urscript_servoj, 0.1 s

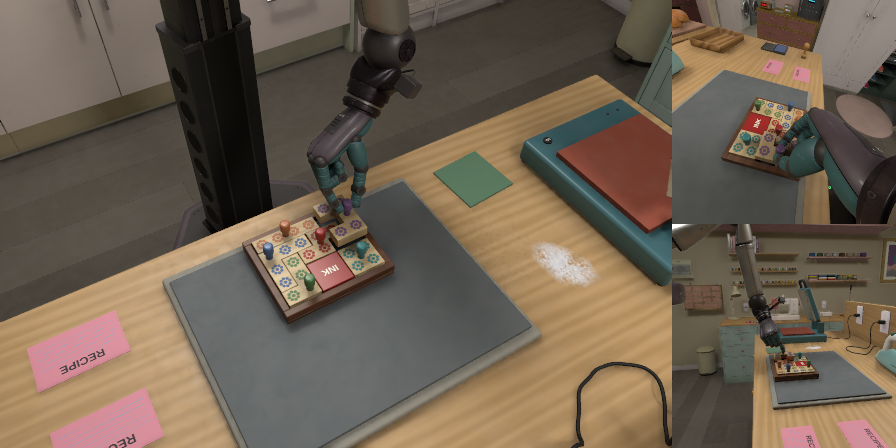R joints 6 65 7 103 85 -49 21, 517 -135 91, 42 -13 -90, -29 -96 1, 3, tips 15 33 124, 16 59 126, 6 44 63, -10 42 56, -22 41 52. Torso joints 908. Camera 968 -542 767, -49 42 -77, 65 76 0
servoj([0.1008, 1.1321, 0.1253, 1.8063, 1.4907, -0.8488, 0.3690])
rq_move(246)
set_thumb([0.015, 0.033, 0.124])
set_index([0.016, 0.059, 0.126])
set_middle([0.006, 0.044, 0.063])
set_ring([-0.010, 0.042, 0.056])
set_little([-0.022, 0.041, 0.052])
set_torso([0.908])

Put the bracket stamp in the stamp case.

servoj([0.0948, 1.1503, 0.1226, 1.7949, 1.4885, -0.8564, 0.3871])
rq_move(255)
set_thumb([0.016, 0.043, 0.121])
set_index([0.018, 0.050, 0.123])
set_little([-0.021, 0.041, 0.052])
